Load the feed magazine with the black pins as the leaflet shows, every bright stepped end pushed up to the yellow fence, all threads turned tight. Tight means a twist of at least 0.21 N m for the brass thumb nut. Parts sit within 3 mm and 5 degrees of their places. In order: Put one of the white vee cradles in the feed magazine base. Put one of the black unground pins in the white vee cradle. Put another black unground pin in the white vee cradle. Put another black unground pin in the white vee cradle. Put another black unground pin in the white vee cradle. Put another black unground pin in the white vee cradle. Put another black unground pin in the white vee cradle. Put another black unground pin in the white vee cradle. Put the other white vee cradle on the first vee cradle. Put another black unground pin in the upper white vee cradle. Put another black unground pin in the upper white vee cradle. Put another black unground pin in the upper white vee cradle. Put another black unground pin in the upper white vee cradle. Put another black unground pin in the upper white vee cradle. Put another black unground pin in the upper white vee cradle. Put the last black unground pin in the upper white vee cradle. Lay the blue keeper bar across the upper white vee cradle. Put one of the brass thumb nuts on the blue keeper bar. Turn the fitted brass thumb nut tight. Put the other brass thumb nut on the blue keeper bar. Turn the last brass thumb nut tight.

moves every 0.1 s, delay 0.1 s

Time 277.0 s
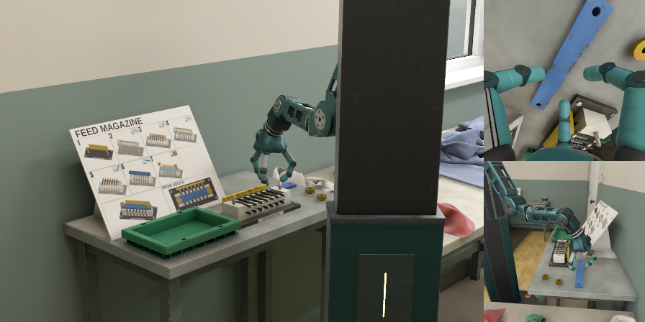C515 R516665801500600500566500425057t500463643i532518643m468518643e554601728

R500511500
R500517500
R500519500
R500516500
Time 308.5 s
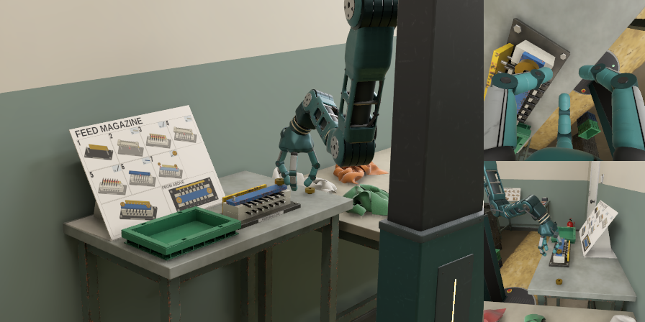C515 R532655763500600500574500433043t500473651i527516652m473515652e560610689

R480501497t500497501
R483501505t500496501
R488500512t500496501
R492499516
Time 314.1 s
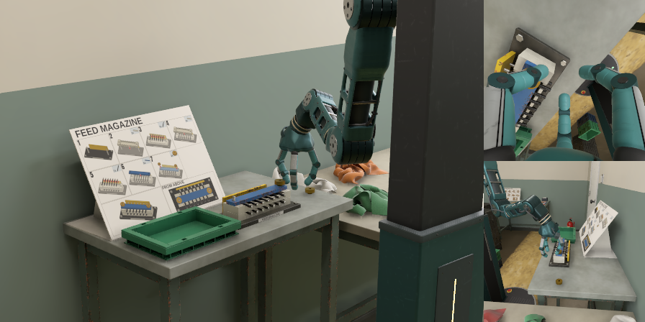C515 R533655766500600501574500433045t500469652i527516652m473515652e560609691

R480500485
R478500496t500497501
R481501506t500496501
R487501513t500497501
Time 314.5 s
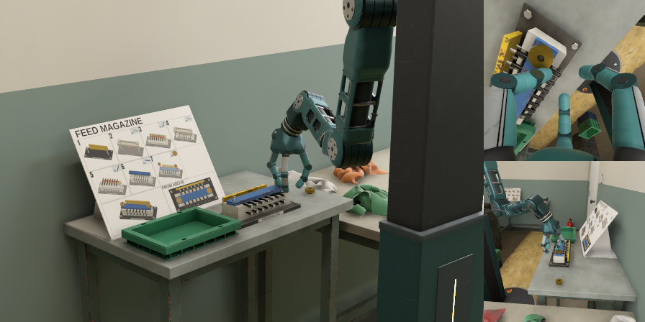C515 R526655761500600500575500433043t500473651i527516652m473515652e559610687

R493500517t500495502
R499499518t500494502
R504500517t500495501
R511500515
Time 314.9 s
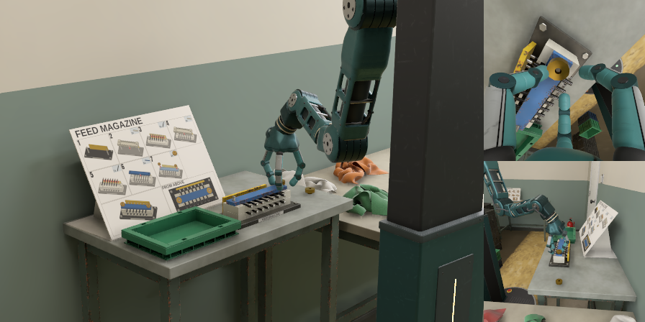C515 R523655767500600500575500434047t500467653i527516652m473515652e556609693

R516500511
R517500504t500502500
R517500497t500503500
R514500489t500504499
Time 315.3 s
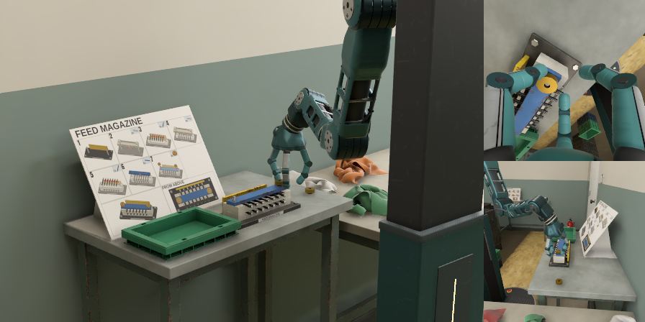C515 R529655771500600500575500434048t500465653i527516652m473515652e557608695

R510500484t500505499
R502500481t500507498
R495500478
R486500479t500505499
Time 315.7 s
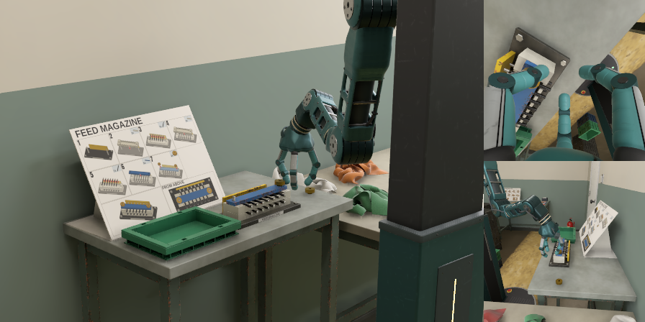C515 R533655766500600501574500433045t500470652i527516652m473515652e560609691

R480500486
R479501497t500498501
R481501506t500497500
R483500513t500497500
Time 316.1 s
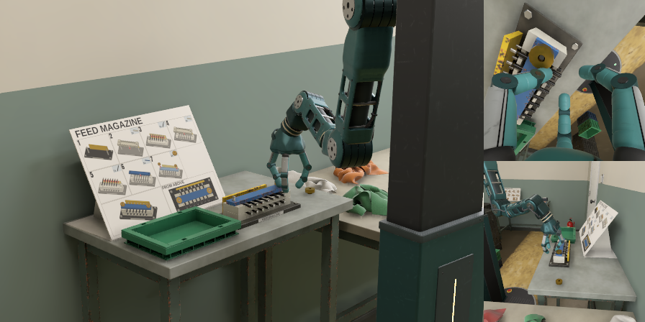C515 R526655761501600500575500434043t500472652i527516652m473515652e559610687

R484500516t500496501
R492499520t500496501
R499499522500497500500
R503499516500484500500t500499500
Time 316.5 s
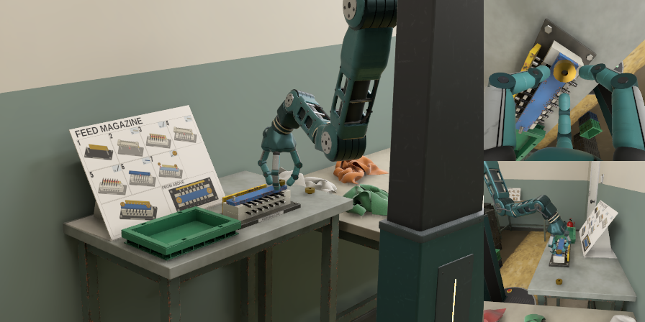C515 R521655768500600500575500434046t500468652i527516652m473515652e555608694

R502500507500468500500t500501500
R501501501500459501500t500501500
R500500500500457501500
R500500500500458500500
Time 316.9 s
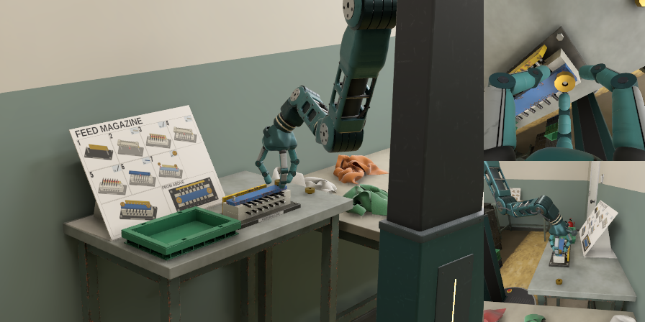C515 R522655771500600500596500473046t500469652i527516652m473515652e555605702

R499499500500458500500
R500500500499458500500
R500500501499458500500
R500500501500457500500
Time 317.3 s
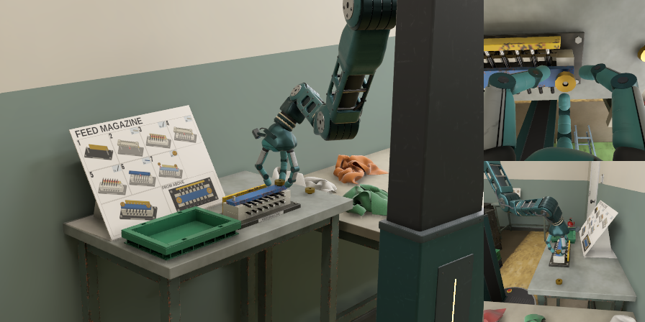C515 R522655771500600500595500531046t500469652i527516652m473515652e554600711

R500499500500460501500
R500499500499474501500
hold
hold
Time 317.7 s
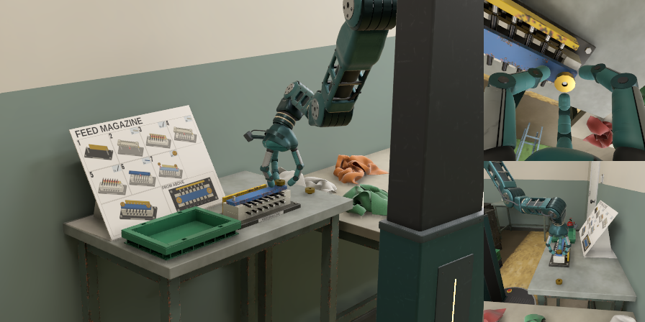C515 R522655771499600500571501570046t500469652i527516652m473515652e551593720

hold
Rt500502500i498499500m501499500
Rt500508500i493496500m506496500
Rt500512500i490494500m509495500
Rt500512500i490494500m509495500
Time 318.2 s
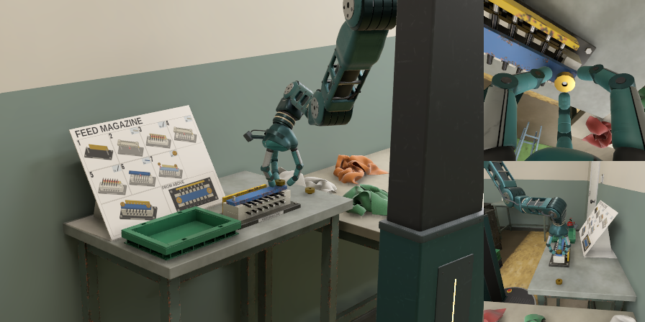C515 R522655771500600499571501570037t500474652i524514652m476514652e551593720

Rt500507500i491495500m510494500
Rt500504497i494497497m506497497
Rt500512493i486492491m515491491
Rt500519489i477487484m523487484
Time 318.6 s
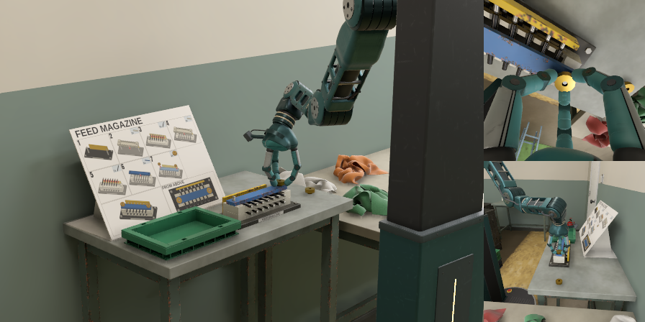C515 R522655771500600500571501570024t500480652i518510653m482511653e551593720

Rt500520489i476486483m524486484
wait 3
Ri476486484
hold
R500499500501502500500
R500499500501513500500
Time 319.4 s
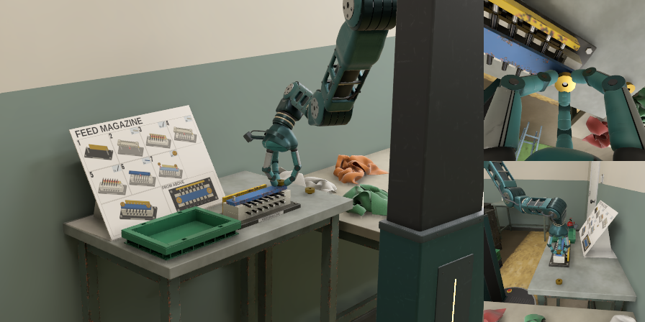C515 R522655771500600499571501570022t500481651i517510651m483510651e551593720

R500499500500526500500
R500499500500533500500
R500499500500534500500
R500499500500534500500
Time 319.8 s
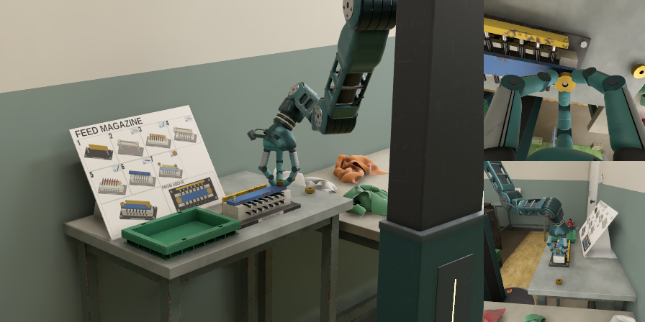C515 R521655771500600500591500541022t500481651i517510651m483510651e553597715

R500499500500534500500
R500499500500534500500
R500499500501534500500
R500499499501534500500
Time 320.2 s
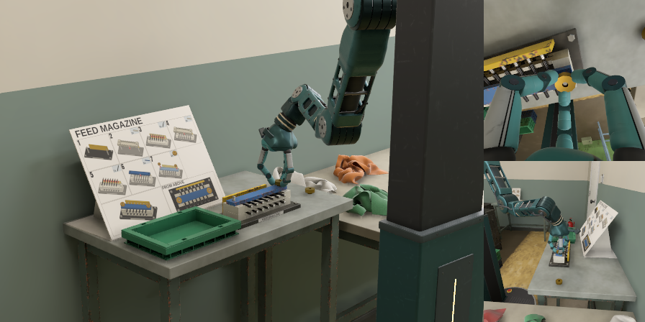C515 R521655771500600499600500493022t500481651i517510651m483510651e555602708

R500499499500534500500
R500499499500534500500
R500499499500534500500i475485483m525485483
R500499499500534500500
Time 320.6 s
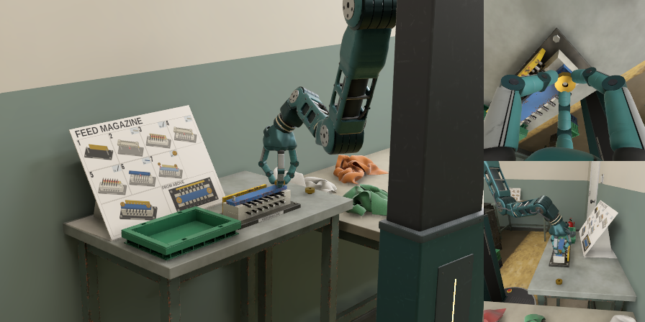C515 R521655771500600500585500448022t500481651i517510651m483510651e555606700

R500499499500532499500
R500499499501521499500
R500499499501509500500
hold
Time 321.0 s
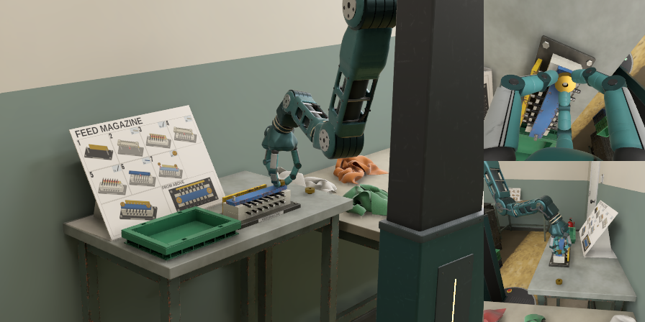C515 R522655772500600500562500421022t500481651i517510651m483510651e554607696

hold
Rt500515493i481488488m519489488
Rt500505498i493496497m507496497
Rt500499500i501500500m499500500
Rt500499500
R500499499t500498500i501501500m499501500
Ri501501500m498501500
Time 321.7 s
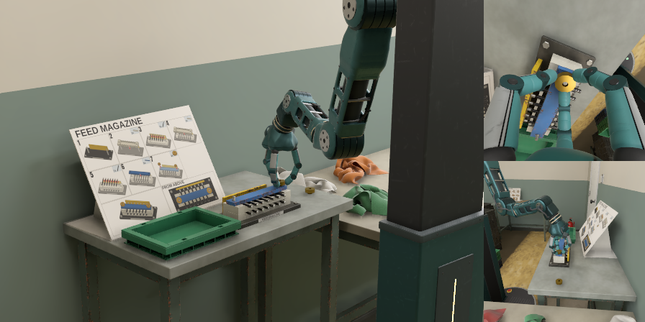C515 R522655771500600501561501421026t500479652i519511652m481511652e554607696

Rt500497499i502501499m497502499
Ri502501499
Rt500498500m499501500
Rt500498501i502501501m499501501
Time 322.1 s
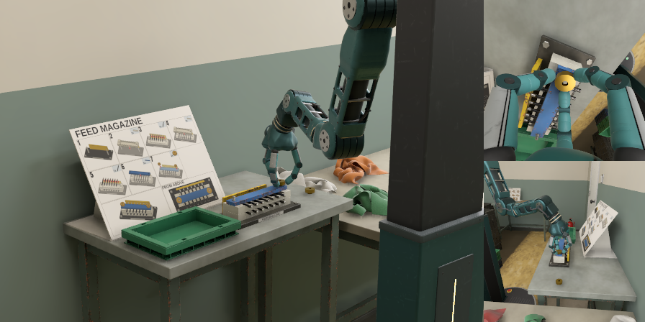C515 R522655771500600500561501421031t500476651i521512651m479512651e554607696

R500500500499499500500t500498501i502501501m499501501
R500500500499492500500t500498501m499501501
R500500500500482500500
R500500500500468500500
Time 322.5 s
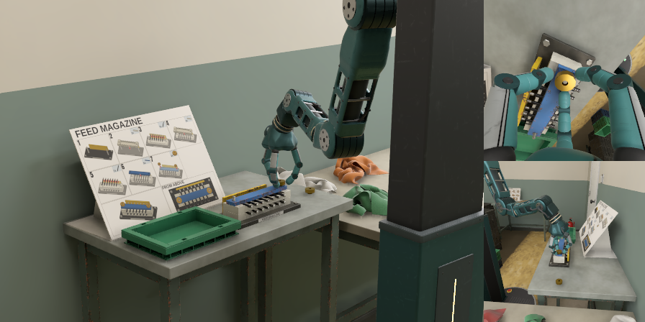C515 R521655771500600500567500426036t500474652i523513652m477513652e554607696

R500500500500458500500t500499500
R501500500500453500500
R501500501500451500500
R500500501500451500500
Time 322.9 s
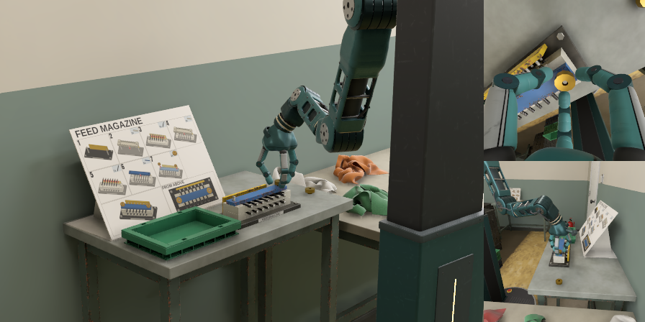C515 R522655771500600500597500475037t500473652i523513652m477513652e555605702

R500499501500451500500
R500499500499451500500
R500499500499453501500
R500500500499462501500
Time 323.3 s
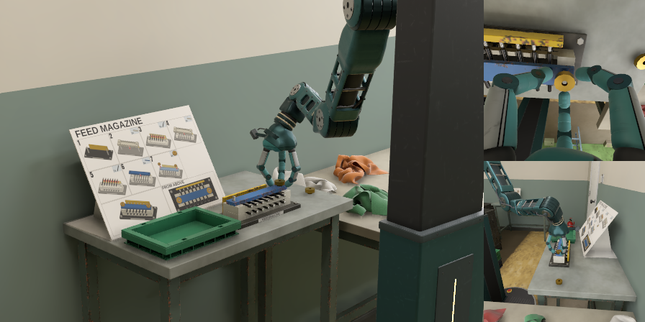C515 R522655771500600500590500543037t500473652i523513652m477513652e554599713

R500500500500473500500
R500500500500486500500
R500500500500495500500
hold
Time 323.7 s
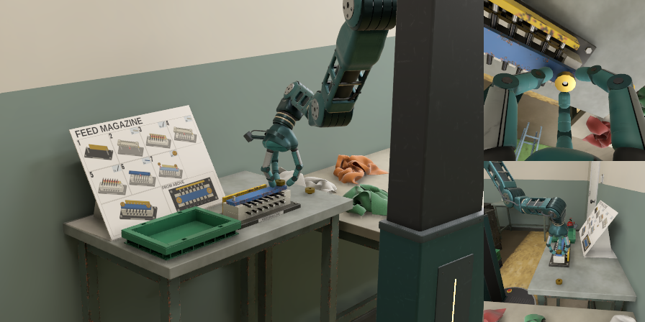C515 R522655771500600500571500570037t500473652i523513652m477513652e551594719

hold
Rt500502500i498499500m502499500
Rt500508500i493496500m507496500
Rt500512500i490494500m510494500
Rt500503499i498499499m503498499
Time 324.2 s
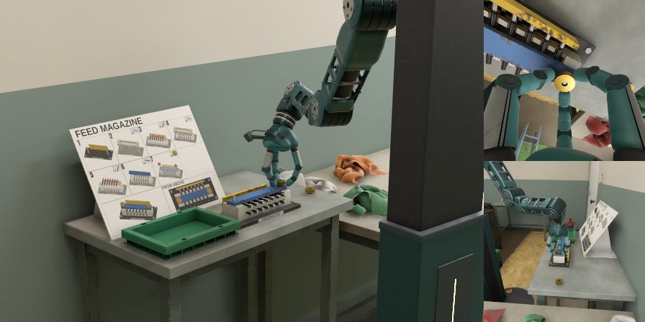C515 R522655771500600500571500570028t500478652i519511652m481511653e551593720

Rt500508496i489494494m511493494
R500500500t500516491i478487486m522487486
Rt500522488i472484481m527484481
Rm526485482
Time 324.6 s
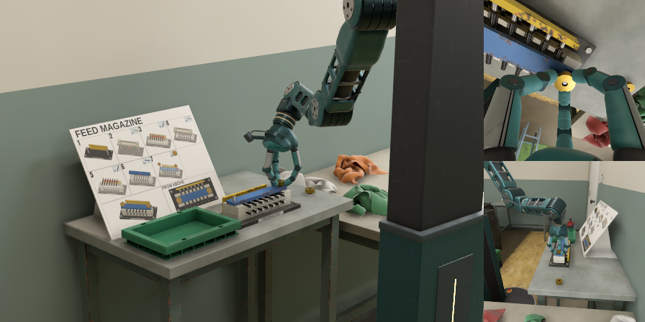C515 R522655771500600500571500570022t500480651i517510652m483510652e551593720

Rt500520489
hold
R500498500500502500500
R500499501500512500500
R500499501500524500500
R500498500500530500500
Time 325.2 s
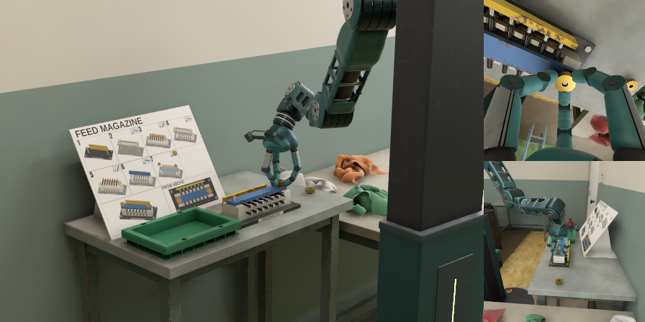C515 R522655771500600500578500562022t500481651i517510651m484509651e552594719

R500498500500532500500
R500499500500532500500
R501499500500530500500
R501499500500520500500
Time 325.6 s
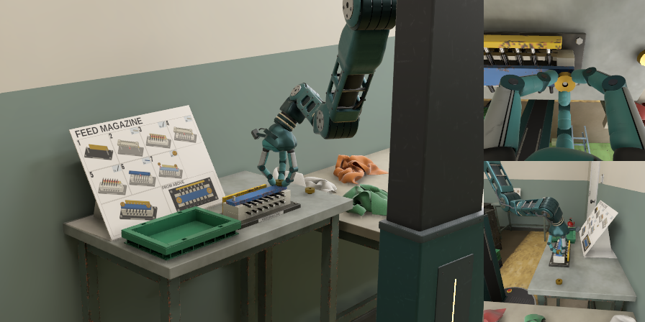C515 R522655771500600500597500524022t500481651i516509651m483510652e554599712

hold
Rt500519490i475486483m528485482
hold
Rt500514493i481489488m522488487
Rt500505498i493496497m508496497
Rt500499500i501500500m499500500
R501499497500501500500t500499500
